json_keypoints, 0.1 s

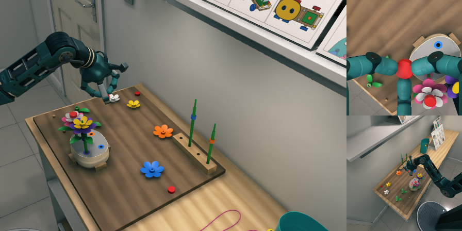R 473 -45 1037, 25 1 -97, -93 -26 -24, 18, tips 0 -18 137, 16 9 136, -14 8 136. Base. Camera 119 -850 1634, 49 62 -61, 82 -58 7
{"arm": {"points": [443.5, -47.0, 1153.7, 491.1, -40.5, 1042.1, 455.4, -50.4, 1032.8], "thumb": [0.0, -17.8, 136.5], "index": [15.7, 9.1, 135.9], "middle": [-14.0, 8.1, 136.3]}, "base": [0.0, 0.0, 0.000]}

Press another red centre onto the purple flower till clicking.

{"arm": {"points": [392.3, -66.1, 1159.5, 433.4, -61.2, 1046.2, 411.4, -67.3, 1040.5], "thumb": [0.0, -2.8, 124.6], "index": [-2.2, -4.9, 119.9], "middle": [3.0, -2.9, 120.3]}}
